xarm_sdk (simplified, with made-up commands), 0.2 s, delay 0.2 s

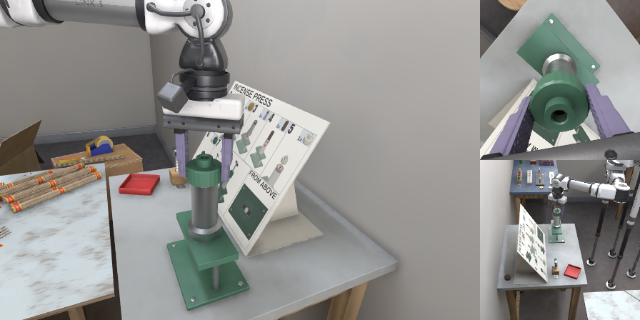R 689 15 982, -1 0 -100, -56 83 0, 56. Base. Camera 412 -289 1192, 70 58 -42, 66 -75 5
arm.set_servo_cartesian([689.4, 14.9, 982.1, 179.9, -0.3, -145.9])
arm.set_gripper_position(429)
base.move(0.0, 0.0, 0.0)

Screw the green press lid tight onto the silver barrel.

arm.set_servo_cartesian([688.6, 15.1, 982.0, 180.4, -0.4, -198.3])
arm.set_gripper_position(353)
base.move(0.2, 0.1, 0.0)
